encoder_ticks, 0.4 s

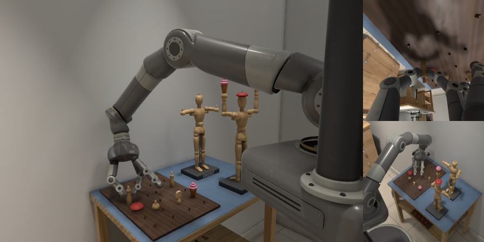R joints -32 65 -4 63 -9 88 96, 545 357 57, -43 0 -91, -14 -99 6, 8, tips 0 -16 176, 30 114 165, 0 15 178, -30 108 170. Torso joints 792. Camera -278 472 454, 91 -36 -19, -37 -93 -3
1679,2792,2007,2770,1943,3049,3138,8,0,-16,176,30,114,165,0,15,178,-30,108,170,792

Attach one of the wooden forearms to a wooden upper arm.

1679,2786,2007,2774,1942,3053,3137,0,0,-5,172,30,101,174,0,-1,170,-30,108,170,792
